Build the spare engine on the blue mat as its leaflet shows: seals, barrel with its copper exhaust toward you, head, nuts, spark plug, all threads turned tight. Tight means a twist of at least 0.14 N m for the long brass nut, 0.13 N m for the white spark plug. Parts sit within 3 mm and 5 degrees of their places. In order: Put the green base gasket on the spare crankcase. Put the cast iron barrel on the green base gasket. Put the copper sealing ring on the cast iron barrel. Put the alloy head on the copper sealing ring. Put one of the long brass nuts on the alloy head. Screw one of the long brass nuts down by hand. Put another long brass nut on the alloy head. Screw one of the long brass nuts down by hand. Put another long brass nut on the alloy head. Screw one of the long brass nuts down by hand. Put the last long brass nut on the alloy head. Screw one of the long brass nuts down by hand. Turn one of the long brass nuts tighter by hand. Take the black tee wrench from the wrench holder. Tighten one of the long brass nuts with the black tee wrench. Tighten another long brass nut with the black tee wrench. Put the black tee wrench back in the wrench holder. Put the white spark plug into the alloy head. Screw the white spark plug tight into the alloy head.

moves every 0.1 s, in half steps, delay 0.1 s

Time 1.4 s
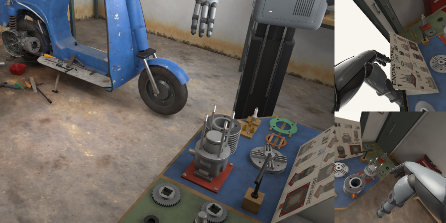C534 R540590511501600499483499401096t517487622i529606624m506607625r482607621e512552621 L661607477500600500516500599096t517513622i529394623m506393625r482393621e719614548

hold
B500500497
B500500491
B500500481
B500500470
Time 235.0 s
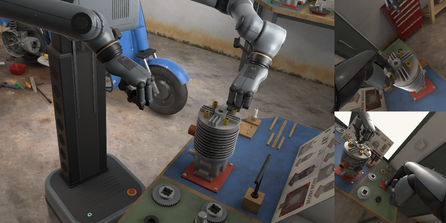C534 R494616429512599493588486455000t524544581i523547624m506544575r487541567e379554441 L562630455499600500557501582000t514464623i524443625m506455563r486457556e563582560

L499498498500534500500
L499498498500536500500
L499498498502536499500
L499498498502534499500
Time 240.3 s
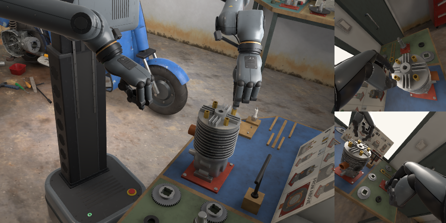C534 R494616429512599493588486455000t524544581i523547624m506544575r487541567e379554441 L562624456500600501481499598008t517471624i525437625m506456575r487460567e566576569

L500498500498450497500
L499498498
L500500500500498500500
hold
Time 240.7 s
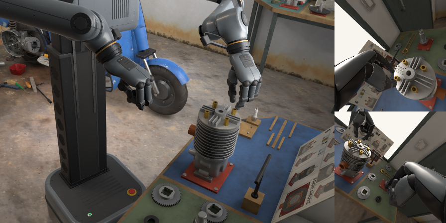C534 R494616429512599494588486454000t524544581i523547624m506544575r487541567e379554441 L562624456500600500452500588008t517471624i525437625m506456575r487460567e565578568

L502500499500502500500
L502506499500506500500
L502512499500508500500
L502518499500508500500
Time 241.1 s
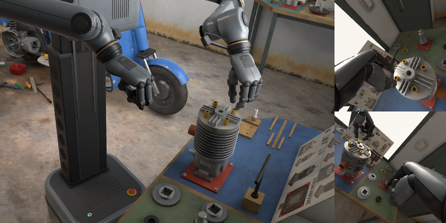C534 R494616429512599493588486455000t524544581i523547624m506544575r487541567e379554441 L562625456500600500454500589008t517471624i525437625m506456575r487460567e565578568

L502518499500506500500
L500516500500504500500
L500512500
L500510500
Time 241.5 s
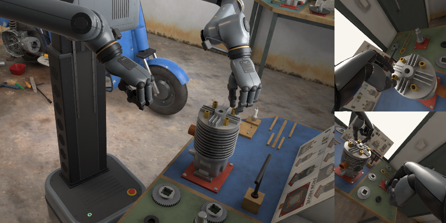C534 R494616429512599493588486455000t524544581i523547624m506544575r487541567e379554441 L563629456500600500458500591008t517471624i525437625m506456575r487460567e565580568

L500508500
hold
L498504501
Lt500495500i500502501
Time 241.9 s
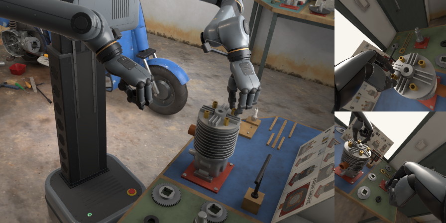C534 R494616429512599493588486455000t524544581i523547624m506544575r487541567e379554441 L563630456500600500458500591007t517470624i525438624m506456575r487460567e565580568

Lt500494500i500503501
Lt500494500i500504500
Lt500499500i499507500
Lt501496499i500504499
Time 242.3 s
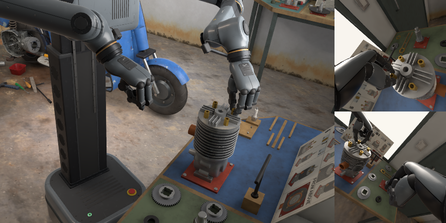C534 R494616429512599493588486455000t524544581i523547624m506544575r487541567e379554441 L563630456500600500458500591002t516466624i525441625m506456575r487460567e565581568

Lt501490497i499509497m500500498r500500498
Lt502487496i499511495m500500497r500500497
Lt501491497i499507497m500500497
Lm500500497r500500497
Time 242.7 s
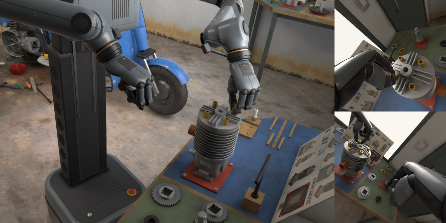C534 R494616429512599493588486454000t524544581i523547624m506544575r487541567e379554441 L562630456500600500458500591000t516465624i524442625m506456572r487460564e565581568

Lt502492498m500500497r500500497
Lm500500497r500500497
hold
Lm500500497r500500497
hold
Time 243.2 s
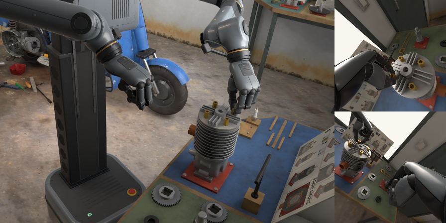C534 R494616429512599493588486454000t524544581i523547624m506544575r487541567e379554441 L563630456500600500458500591000t516466624i524442625m506456569r487460560e565581568

hold
L502500499m500499498r500499499
hold
Lr500499499
Lt502491497i499508497m500500499r500499499
Li499507497
Lt502489497i499509497m500500499
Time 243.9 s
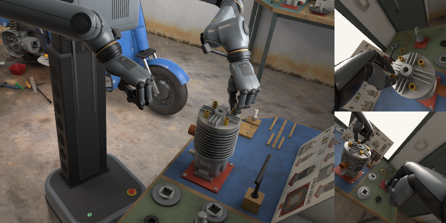C534 R494616429512599493588486455000t524544581i523547624m506544575r487541567e379554441 L563630456500600500458500591001t516466624i524442625m506455565r487458557e565581568

L502500499500514500500t503482494i499515494
L502500499500532500500t504474490i498523489
L502500499498542501500t505470487i498526486
L502500499498546501500t506469486i498528485
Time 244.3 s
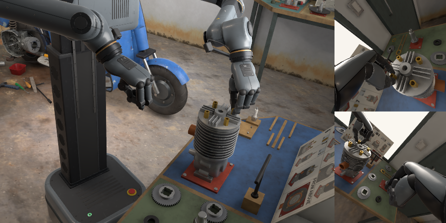C534 R494616429512599493588486455000t524544581i523547624m506544575r487541567e379554441 L562630456500600500476500597000t515464623i524443624m506455564r487458557e565580569

L502500499500548500500
L502498499500546500500
L503498498500546500500t509471487m500500499r500499499
L503498498498546501500
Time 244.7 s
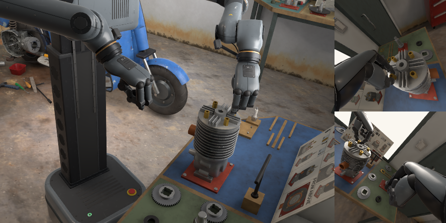C534 R494616429512599493588486454000t524544581i523547624m506544575r487541567e379554441 L562630455500600500511500599000t513464623i524444624m506455564r486457557e565578568

L502498499498546501500
L502498499500546500500
L500498497500548500500
L500498497500548500500
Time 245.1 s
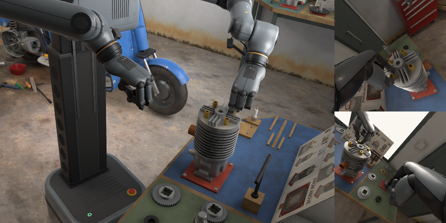C534 R494616429512599493588486454000t524544581i523547624m506544575r487541567e379554441 L562630455500600500545500590000t514464623i524443624m506455563r486457556e564579563

L500498497500546500500
L500498497500546500500e490500460
L500498500500534500500
Lt510471486
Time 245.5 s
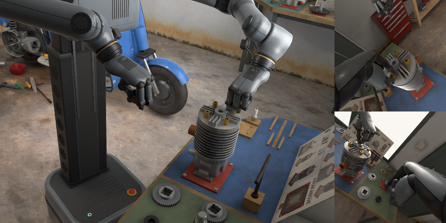C534 R494616429512599493588486455000t524544581i523547624m506544575r487541567e379554441 L562630455500600500570500572000t514464623i524443624m506455563r486457556e563580556

hold
hold
L500498500500516500500t508476490i498524488
L499498498500532500500t508483494i499517492m500499499r500500499
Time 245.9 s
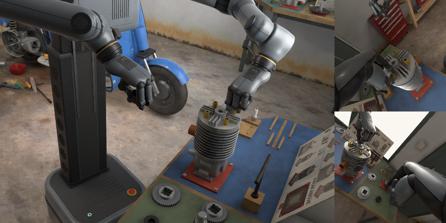C534 R494616429512599493588486455000t524544581i523547624m506544575r487541567e379554441 L562630455500600500574500568000t515463623i524443625m506455563r486457556e562580555

L499498498500536500500t507487496i499514494
L497498500500536500500
L498498501500538500500t504486495m500501501r500500501
L498498501501538502500
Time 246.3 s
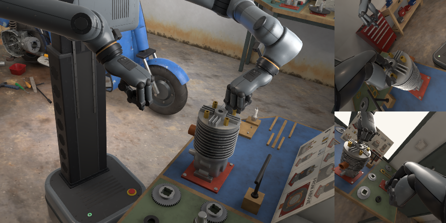C534 R494617428512599493588486454000t524544581i523547624m506544575r487541567e379554441 L562630454500600499590501545000t519465624i525442625m506454562r486457555e559581546

L498498501502536499500
L498498501502536499500
L500498503500536500500t502485495
L500496503500536500500t501484495i498516494
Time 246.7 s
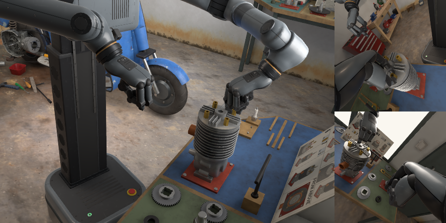C534 R494617428512599493588486454000t524544581i523547624m506544575r487541567e379554441 L562631454499600500598501518000t519465624i525442625m506455563r486457556e554580536

L500498503502536499500t501481493i498519492
L500498503502536499500t501486495i499515494
L500498503500526500500t502483494i499519492
L500498500499516498500t502480492i498522490
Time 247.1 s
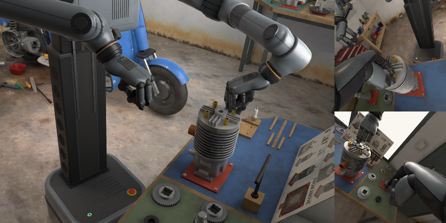C534 R494617428512599494588486454000t524544581i523547624m506544575r487541567e379554441 L561630455499600500600501494000t518462623i524443625m506455563r486457556e547578527

L500498500499512498500t502484494i498518492
L501498502502512499500t502481492i498521490
L501498502502512499500t503478491i498524488
L500500500500498500500t504476490i498526487
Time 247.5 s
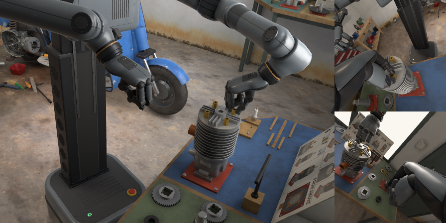C534 R494616429512599493588486454000t524544581i523547624m506544575r487541567e379554441 L561630455500600500599500485000t517463623i524442625m506455563r486457556e543576523

hold
hold
Lt504476490
hold
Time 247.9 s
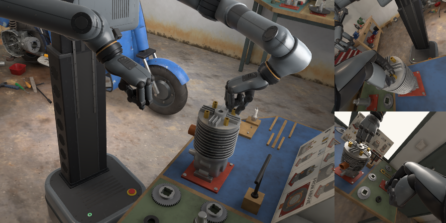C534 R494616429512599493588486455000t524544581i523547624m506544575r487541567e379554441 L561630455499600500599501488000t517462623i524444625m506455563r486457556e545577524

Lt505473488i498528485
L502500499500506500500t505471487i498529484
L502500499498514501500
L500500500499518498500
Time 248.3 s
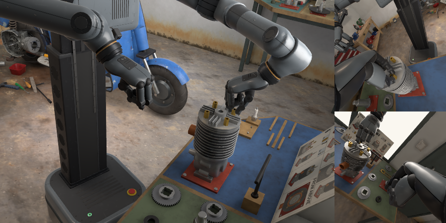C534 R494616429512599493588486455000t524544581i523547624m506544575r487541567e379554441 L561630455499600499599501483000t516463623i524443625m506455563r486457556e542576522

L500500500499516498500
hold
hold
hold
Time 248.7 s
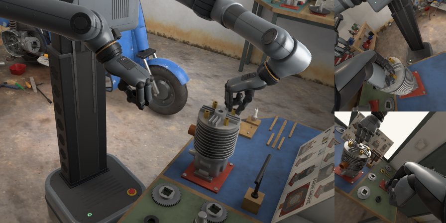C534 R494616429512599493588486455000t524544581i523547624m506544575r487541567e379554441 L561630455499600499597500477000t515463623i524442625m506455563r486457556e540575520

hold
Lt505479492i498522490
Lt502494498i500507498
Lt500504501i500497501
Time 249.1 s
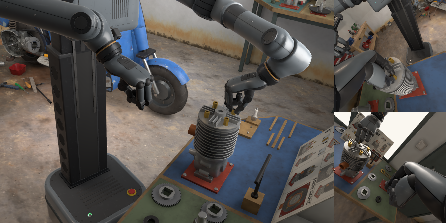C534 R494616429512599493588486455000t524544581i523547624m506544575r487541567e379554441 L561630455499600499597500477000t515462623i524443625m506455563r486457556e540575520

Lt500504500i500497500
Lt500504500i500497500
Lt500505500i500496500m500500502r500501502
Lt501505500i500496500m500501506r500501505
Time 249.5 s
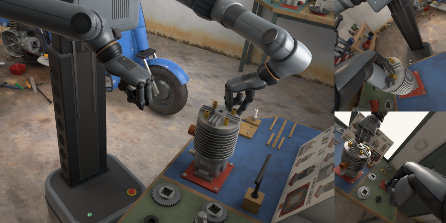C534 R494616429512599493588486454000t524544581i523547624m506544575r487541567e379554441 L561630455499600499597500476003t515467623i525440625m506455564r486457557e540575520

Lt502503500m500502507r500501505
Lm500501507r500501505
Lm500500505r500501505
Lm500499504r500501504
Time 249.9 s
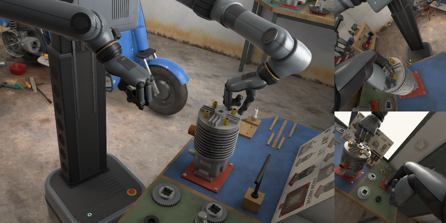C534 R494616429512599493588486454000t524544581i523547624m506544575r487541567e379554441 L561630455499600499597500476005t516470623i525439624m506457572r487459564e540575520

L502498499r500501503
L502492499500496500500
L500490497502476499500
L500488500502456499500
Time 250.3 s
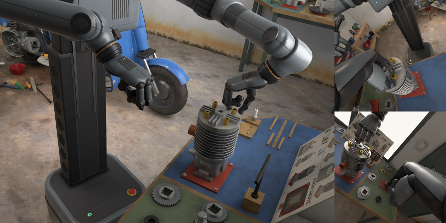C534 R494617428512599494588486454000t524544581i523547624m506544575r487541567e379554441 L561629454500600500599500484007t516470623i525437625m506456575r487460566e543576522

L501488502500448500500e565510576
L501488502500438500500e558510581
L501490502500418500500e562516599
L502492499499404498500e557516612
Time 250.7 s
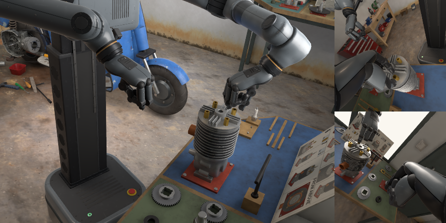C534 R494616429512599494588486455000t524544581i523547624m506544575r487541567e379554441 L562626454501600501595499533007t516470623i525437625m506456575r487460566e557579541

L501494502497400500500e547506612
L502496503497402500500
L502498503497402500500
L500498503497406500500
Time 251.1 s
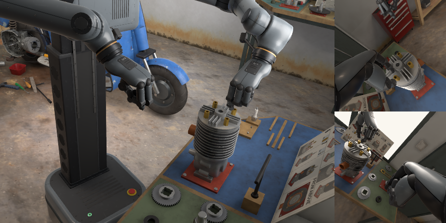C534 R494616429512599494588486455000t524544581i523547624m506544575r487541567e379554441 L563626455501600501547498588007t516470623i525437625m506456575r487460566e564578562

L498500501497408500500
L498500501497408500500e503512530
L500498503497406500500
L501498502497412500500
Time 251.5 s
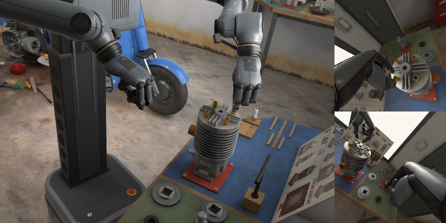C534 R494616429512599494588486454000t524544581i523547624m506544575r487541567e379554441 L562626456500600501479499598007t516470623i525437625m506456575r487460566e565579569

L500498500499446498500
L499500498499480498500
hold
hold
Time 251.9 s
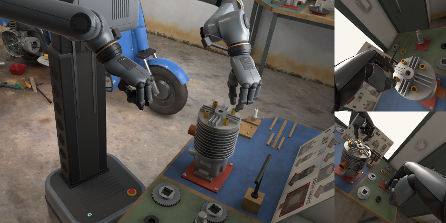C534 R494616429512599494588486454000t524544581i523547624m506544575r487541567e379554441 L562625455500600500456500590007t516470623i525437625m506456575r487460566e565581568

hold
L500500500500502500500
L501506502502506499500
L502512503502510499500
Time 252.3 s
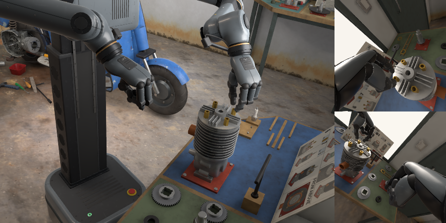C534 R494616429512599493588486454000t524544581i523547624m506544575r487541567e379554441 L562626455500600500458500591007t516470623i525437625m506456575r487460566e565581568

L502516503
L501516502
L498514501
L498510501
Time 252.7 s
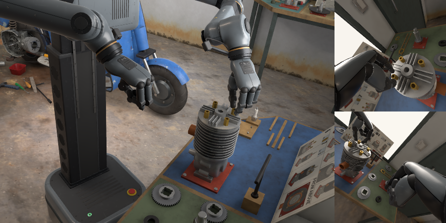C534 R494616429512599493588486455000t524544581i523547624m506544575r487541567e379554441 L563629456501600501461500592007t516470623i525437625m506456575r487460566e565582568

hold
hold
L499502498t500498500i500502500
L499502498500502500500t500496500i499504500
Li499504500
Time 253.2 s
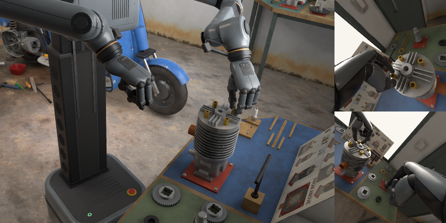C534 R494616429512599493588486455000t524544581i523547624m506544575r487541567e379554441 L563630456500600501461500592005t517469623i525439625m506456575r487460566e565583569

Lt500496500i499505500
Lt501499500i500502499
Lt501494498i499508497m500500498r500500499
Lt502488496i499513495m500500497r500500497
Lt502486495i499515494m500500497
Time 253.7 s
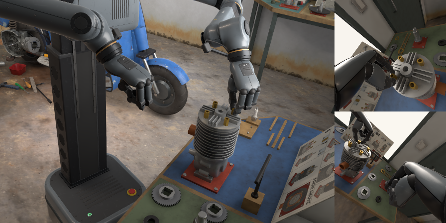C534 R494616429512599494588486454000t524544581i523547624m506544575r487541567e379554441 L563630456501600501461500592000t516466623i524442625m506456573r487460565e565583568

Lt502486495i499515494m500500497r500500497
Lm500500497r500500497
Lm500500497r500500497
Lm500500497r500500497
hold
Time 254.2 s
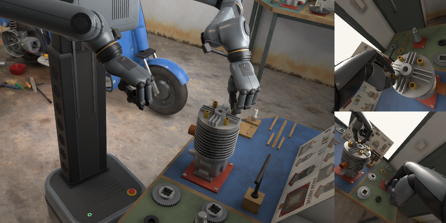C534 R494616429512599494588486454000t524544581i523547624m506544575r487541567e379554441 L563630456501600500461500592000t516465623i524443625m506456569r487460561e565583569

L500498500500502500500t503483494i498518492m500500497r500499497
L500498500500514500500t505474489i498526486m500500497
L500498500500526500500t505472488i498528485
L500498500500530500500m500499498r500499499
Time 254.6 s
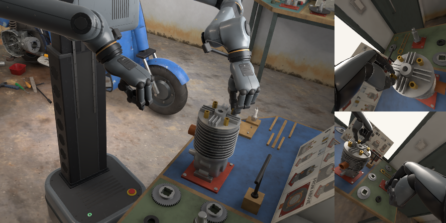C534 R494616429512599494588486454000t524544581i523547624m506544575r487541567e379554441 L563630456501600500468500595000t516465623i524443624m506456565r487459558e565582569

L500498500500530500500
L500498500498518501500r500499499
L500498500498506501500
hold
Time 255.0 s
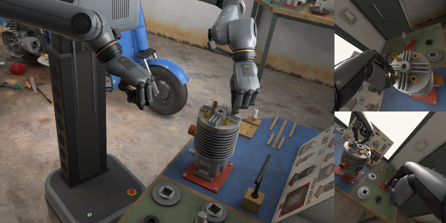C534 R494616429512599493588486455000t524544581i523547624m506544575r487541567e379554441 L563630456501600500484500599000t516465623i524443624m506455564r486458557e565581570

hold
L500498500501508502500
L500498500501514502500
L500498500500516500500
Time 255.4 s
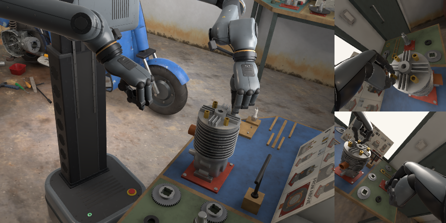C534 R494616429512599494588486455000t524544581i523547624m506544575r487541567e379554441 L563630455500600500488500599000t516465623i524443624m506455564r486458556e565581570

L500498500500516500500
L501498502500510500500t506472488i498526486
hold
hold
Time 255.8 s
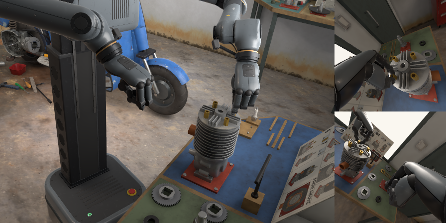C534 R494616429512599494588486454000t524544581i523547624m506544575r487541567e379554441 L563630455500600500496500600000t516464623i524444624m506455564r486458556e565581570

L500500500
L500500500500502500500
L500502500502512499500t506472487i498527485
L500502500502522499500
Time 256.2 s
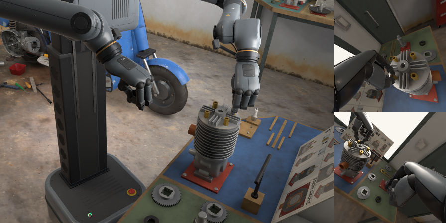C534 R494616429512599493588486454000t524544581i523547624m506544575r487541567e379554441 L563630455500600500498500600000t515463623i524445624m506455564r486458556e565580569

L500504500500526500500
L500506500501524502500
L500506500501514502500
L498506501500506500500
